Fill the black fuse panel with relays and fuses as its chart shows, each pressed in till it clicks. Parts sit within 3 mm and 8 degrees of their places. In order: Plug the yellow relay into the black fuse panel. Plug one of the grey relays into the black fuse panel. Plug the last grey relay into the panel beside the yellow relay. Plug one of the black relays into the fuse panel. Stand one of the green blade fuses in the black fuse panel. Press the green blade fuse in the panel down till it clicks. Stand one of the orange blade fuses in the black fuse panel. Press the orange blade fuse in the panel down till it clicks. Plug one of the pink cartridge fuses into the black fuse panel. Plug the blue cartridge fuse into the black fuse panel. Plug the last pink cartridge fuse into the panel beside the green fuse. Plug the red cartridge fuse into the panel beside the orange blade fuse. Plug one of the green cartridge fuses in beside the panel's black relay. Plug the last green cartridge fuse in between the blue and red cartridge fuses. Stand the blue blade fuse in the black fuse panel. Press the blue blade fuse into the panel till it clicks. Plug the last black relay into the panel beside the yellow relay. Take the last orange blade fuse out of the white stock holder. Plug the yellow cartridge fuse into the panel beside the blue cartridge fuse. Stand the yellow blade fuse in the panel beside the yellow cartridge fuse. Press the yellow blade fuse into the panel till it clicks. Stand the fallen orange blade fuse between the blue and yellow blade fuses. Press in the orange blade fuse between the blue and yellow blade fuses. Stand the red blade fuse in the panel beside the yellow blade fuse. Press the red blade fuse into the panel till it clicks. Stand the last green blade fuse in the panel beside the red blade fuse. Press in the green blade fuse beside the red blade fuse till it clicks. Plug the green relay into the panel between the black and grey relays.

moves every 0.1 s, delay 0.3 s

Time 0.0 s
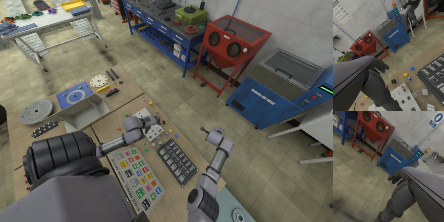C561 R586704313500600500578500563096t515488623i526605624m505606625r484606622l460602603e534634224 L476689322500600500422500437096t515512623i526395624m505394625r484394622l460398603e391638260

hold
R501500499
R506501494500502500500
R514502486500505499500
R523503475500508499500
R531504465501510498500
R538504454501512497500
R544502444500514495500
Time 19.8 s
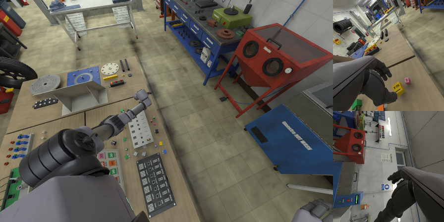C561 R629624216595530496520449583096t515488623i526605624m505606625r484606622l460602603e552623119 L447714402500600500560500420040t515481625i523426626m505426625r489460566l473462559e434641309

L500508500
L500505500
hold
hold
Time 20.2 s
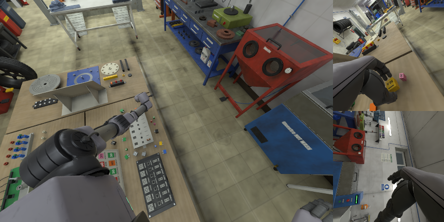C561 R629624216595530496520448583096t515488623i526605624m505606625r484606622l460602603e552623119 L448722402500600500560500420040t515481625i523426626m505426625r489460566l473462559e440640310

L500500500
Lt500495500i500505500m500503500
Lt500493500i499506500m500505500
Li499506500m500505500
Lt500495500i499506500m500505500
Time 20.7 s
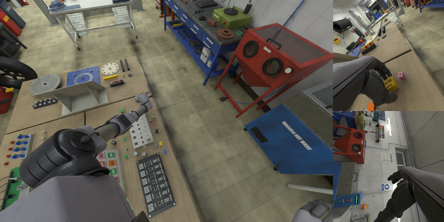C561 R629624216595530496520448583096t515488623i526605624m505606625r484606622l460602603e552623119 L448723402500600500560500420040t515481625i523426626m505426625r489460566l473462559e442640310

Lt500495500i499506500m500505500
Lt500500499i500502500m500505500
Lt501495499i500505499m500502500
Lt502483495i499509497m500506497r500500498l500500498
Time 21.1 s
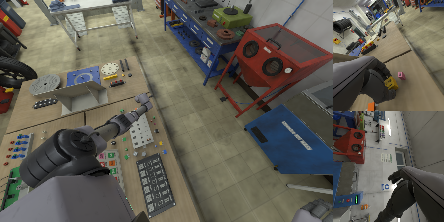C561 R629624216595530496520448583096t515488623i526605624m505606625r484606622l460602603e552623119 L448724402500600500560500420027t515474625i522433626m505432625r489460566l473462559e442640310

Lt503472491i499514495m500510495r500500497
Lt503470489i499515495m500512495r500500497l500500497
L500499500r500500497
L500498500i499515495r500500497l500500498
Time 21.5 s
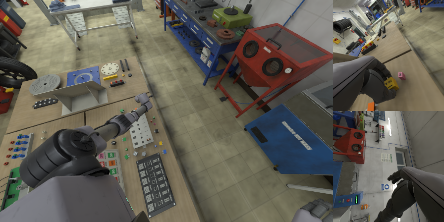C561 R629624216595530496520449583096t515488623i526605624m505606625r484606622l460602603e552623119 L448724402500600500560500420024t515474624i522435626m505434625r489460565l473462559e442640310

L500491501m500512495r500500497l500500498
L500480501t504472490r500499497l500500498
L499466501
L499455500r500499498l500499498
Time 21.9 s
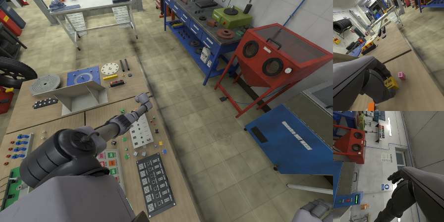C561 R629624216595530496520448583096t515488623i526605624m505606625r484606622l460602603e552623119 L448723402500600500560500420022t514472624i522435626m505434625r489460561l473462556e441640310

L500448500
L501446500r500499498l500499498
L500449500
L500453500
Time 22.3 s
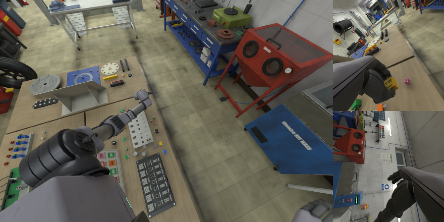C561 R629624216595530496520449583096t515488623i526605624m505606625r484606622l460602603e552623119 L447711402500600501560501420022t514472624i522435626m505434625r488459558l473462553e431640308

L500467500r500499499l500499499
L500485500
hold
L500500500
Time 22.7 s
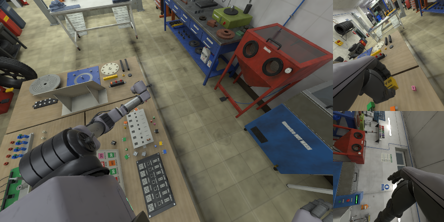C561 R629624216595530496520448583096t515488623i526605624m505606625r484606622l460602603e552623119 L447689402500600501560501420022t514472624i522435626m505434625r488458556l473461552e419635311

hold
hold
hold
B499494506
B497484518
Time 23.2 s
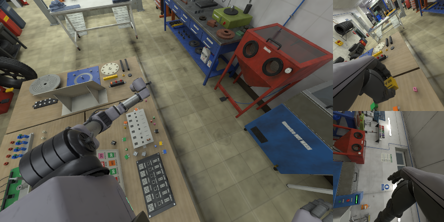C561 R629624216595530496520448583096t515488623i526605624m505606625r484606622l460602603e552623119 L448685402500600500560500420022t514472624i522435626m505434625r488457555l472460551e417634312

B496472533
B495461545
B495451556
B494444563
B494438571
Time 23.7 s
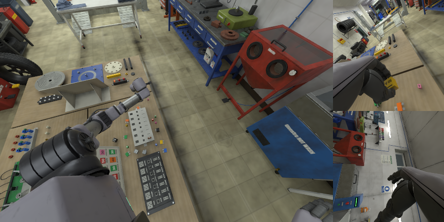C560 R624622219595530499518448584096t515488623i526605624m505606625r484606622l460602603e550621119 L438683399500600500562500422022t514472624i522435626m505434625r488457555l472460551e410631308

B494434575
B494430580
B494431579
B495434576
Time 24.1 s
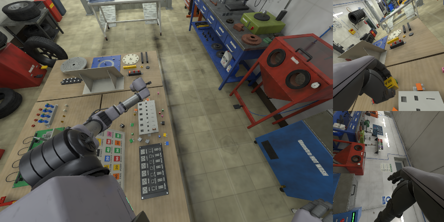C561 R630626216595530499517449584096t515488623i526605624m505606625r484606622l460602603e557625116 L442687394500600500563500422022t514472624i522435626m505434625r488457555l472460551e414635304

B495439571
B495445564
L500500500500500501500 B495453554
B496463542
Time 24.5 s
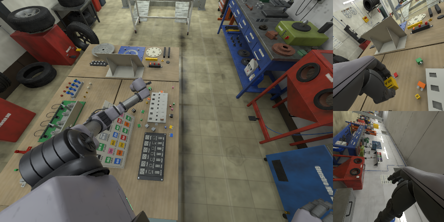C561 R627623216595530496519449584096t515488623i526605624m505606625r484606622l460602603e555622117 L444684399500600500560500420022t514472624i522435626m505434625r488457555l472460551e413632305

L500499502 B497475529
B498487516
hold
hold
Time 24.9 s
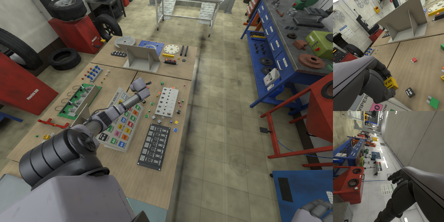C561 R626623214595530497519449584096t515488623i526605624m505606625r484606622l460602603e552622116 L443685398500600500560500420022t514472624i522435626m505434625r488457555l472460551e413633306

hold
hold
hold
Lt505472490l500499500
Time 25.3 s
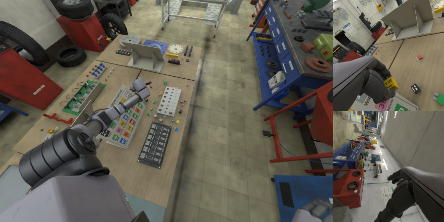C561 R627624216595530497519448584096t515488623i526605624m505606625r484606622l460602603e552623118 L443685399500600500561500421022t514472624i522435626m505434625r488457555l472460551e414633308

hold
hold
L502501496499505500500
L505502492499510500500
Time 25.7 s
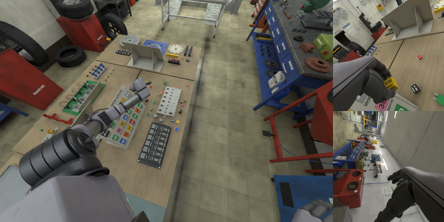C561 R627624216595530498518448584096t515488623i526605624m505606625r484606622l460602603e552623118 L443685399500600500561500421022t514472624i522435626m505434625r488457555l472460551e414633308

L507504488498514500500
L509505485498517500500
L510505484497519500500
L509505483497520500500
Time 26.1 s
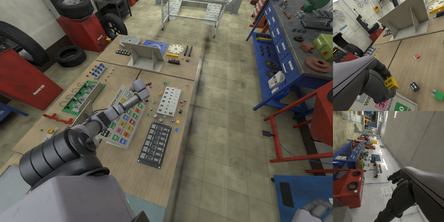C561 R627624216595530498518448584096t515488623i526605624m505606625r484606622l460602603e552623117 L444685397500600499555500417022t515472624i522435626m505435625r488457555l472459551e412633307

L509504483497520500500
L509504482498520500500
L510505482497519499500
L510505482497519499500
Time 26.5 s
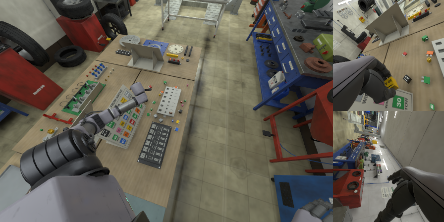C561 R627624216595530498518449584096t515488623i526605624m505606625r484606622l460602603e552623118 L447687391498600496535497407022t515472624i522435626m505435625r488457555l472459551e405632304

L510504482498520500500
L510504481498520500500
L509504481497520499500
L508504482497519499500
